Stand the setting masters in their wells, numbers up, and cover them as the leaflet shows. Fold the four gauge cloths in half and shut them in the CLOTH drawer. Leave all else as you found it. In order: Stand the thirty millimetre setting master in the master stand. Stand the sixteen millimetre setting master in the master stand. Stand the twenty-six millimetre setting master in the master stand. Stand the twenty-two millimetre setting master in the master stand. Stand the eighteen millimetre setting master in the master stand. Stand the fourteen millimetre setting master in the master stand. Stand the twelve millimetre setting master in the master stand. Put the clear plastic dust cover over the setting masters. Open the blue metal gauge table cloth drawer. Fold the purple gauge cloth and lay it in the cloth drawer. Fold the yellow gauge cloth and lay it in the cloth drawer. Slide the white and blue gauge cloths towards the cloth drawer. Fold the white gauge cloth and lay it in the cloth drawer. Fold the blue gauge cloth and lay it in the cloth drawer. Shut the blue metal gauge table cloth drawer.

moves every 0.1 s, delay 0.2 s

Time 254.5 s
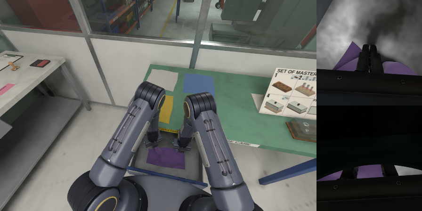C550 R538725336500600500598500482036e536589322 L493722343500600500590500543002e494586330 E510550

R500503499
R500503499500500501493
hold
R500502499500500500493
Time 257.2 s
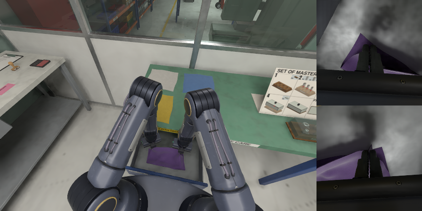C550 R537715331500600501595501470002e535580318 L490712337500600500594500535002e491577328 E510550

R497484485 L496485485
R497485484 L495486484
R496485484 L495487484
R496486484 L496487484
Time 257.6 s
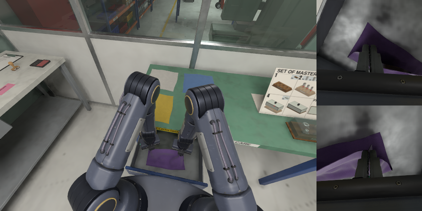C550 R535709325499600501595501469002e534572314 L489707331500600501594499535002e489570324 E510550

R497487482 L496487483
R497488482 L496489483
R496489482 L496491482
R496491480 L496492481
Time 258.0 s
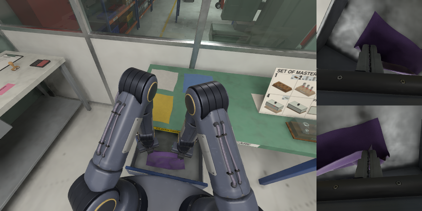C550 R533703318499600501595501469002e533566309 L487702325500600501594500535002e487565321 E510550

R497492479 L496493481
R497493479 L496493481
R497494481 L497493482
R497495486 L497494484
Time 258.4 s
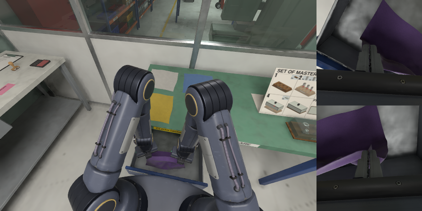C550 R532699310500600501595501469002e532562306 L485699317500600500594500535002e485562320 E510550

R499497492 L497496487
R500499497 L498497491
hold
hold
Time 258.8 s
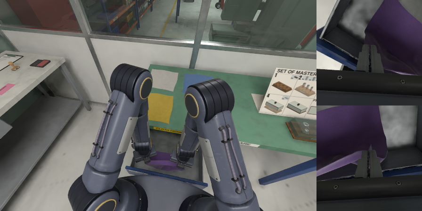C550 R531698306499600501595501469002e532561304 L484697311500600500594500535002e483560319 E510550

hold
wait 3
R501502502 L500502502
R502505505 L501505506
R502508508 L501508509
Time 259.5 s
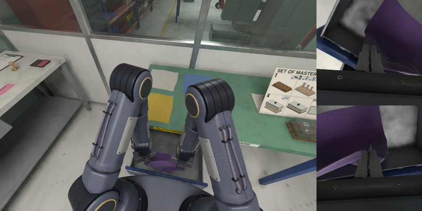C550 R531698306499600501595501469002e532561305 L484697311500600500594500535002e484561319 E510550

R502509510499500499500 L502509511
R502510510 L502511512
R503511509 L502511512
R503511510 L502511511
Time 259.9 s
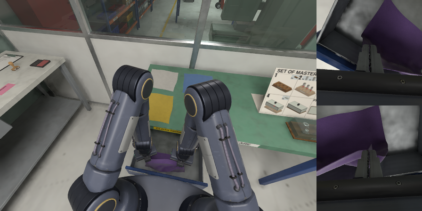C550 R532702311500600499595500469002e531565308 L485701316500600500594500535002e485565322 E510550

R502511510 L502511511
R502511509 L502512510
R502512508 L502512510
R502512508 L502512509
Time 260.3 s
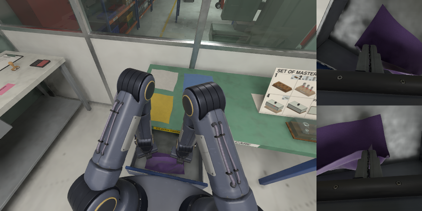C550 R533707315500600499595500469002e532571312 L486707322500600500594500535002e486570326 E510550

R502512508 L502513509
R502511508 L502512509500501500500
R502509506 L501510508
R501507505 L501508506
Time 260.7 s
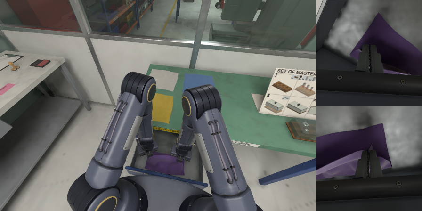C550 R533712318500600499595500469002e532576315 L487712325500600500594500535002e487575329 E510550

R500505503 L501506504
R500503502
L500500500
hold
